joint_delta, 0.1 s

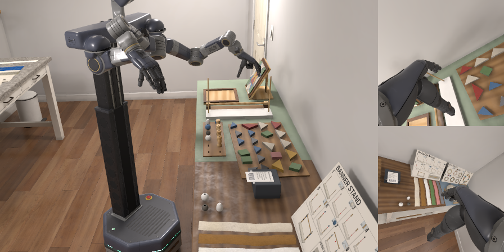R joints -8 107 63 75 -65 -101 -56, 536 -400 543, 4 0 -100, 100 -9 4, 96, tips 15 -12 123, 21 106 124, 4 106 125, -13 107 122, -28 104 102. L joints 62 64 -58 88 33 -91 42, 538 450 320, 0 0 -100, -79 -62 0, 96, tips 15 12 123, 23 -106 124, 6 -106 125, -10 -40 66, -21 -39 60. Torso joints 759. Base. Camera 1337 -1353 1009, -50 74 -46, 84 54 -4

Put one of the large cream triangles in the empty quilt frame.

R517495513474507512509500t500500500 L481506496486495500508500t500500500m500500500r500500501l500500500 B527488472
